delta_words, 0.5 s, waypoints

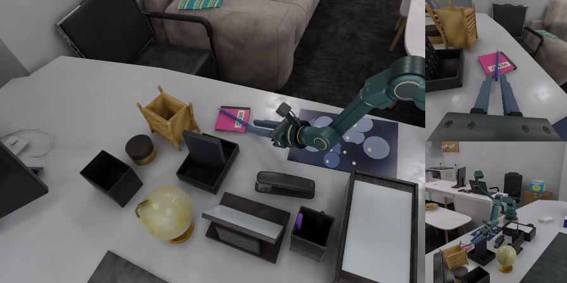R 10 650 542, -65 44 62, 69 0 72, 19. Camera 682, -13 78 61, 99 17 0

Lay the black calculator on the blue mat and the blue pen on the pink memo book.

R right 17 up 38 near 17 tipaway 0
